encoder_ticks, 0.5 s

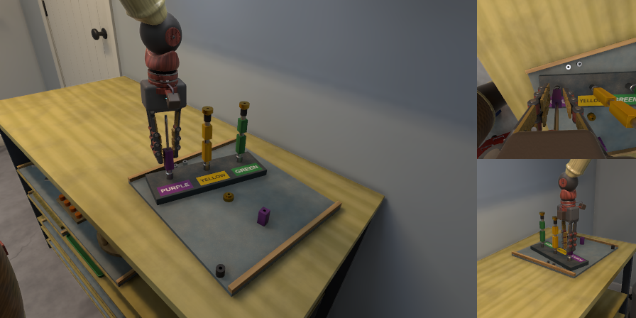R joints 11 18 38 91 1 33 -71, 556 -100 106, -2 1 -100, 86 -50 -2, 29. Torso joints 322. Base. Camera 107 -547 496, 74 40 -54, 51 -85 8
2173,2256,2484,3085,2056,2425,1235,29,322,0,0,2048

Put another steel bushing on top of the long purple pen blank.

2134,2280,2465,3053,2110,2455,1524,50,322,0,0,2048
